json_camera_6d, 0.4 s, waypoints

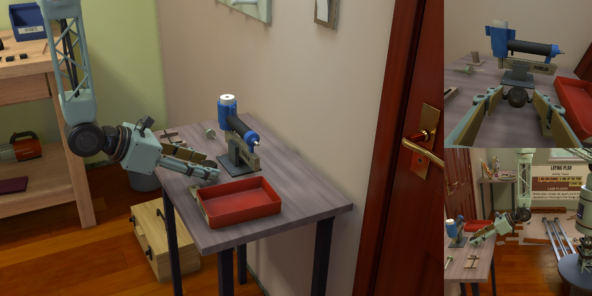R -49 48 1251, 81 24 53, 41 43 -81, 84. Base. Camera 672, -3 -87 -48
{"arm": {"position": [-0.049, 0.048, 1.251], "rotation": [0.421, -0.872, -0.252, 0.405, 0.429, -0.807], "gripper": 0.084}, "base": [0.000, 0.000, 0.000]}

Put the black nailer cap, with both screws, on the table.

{"arm": {"position": [-0.050, 0.049, 1.251], "rotation": [0.422, -0.871, -0.250, 0.406, 0.429, -0.807], "gripper": 0.095}, "base": [0.000, 0.000, 0.000]}
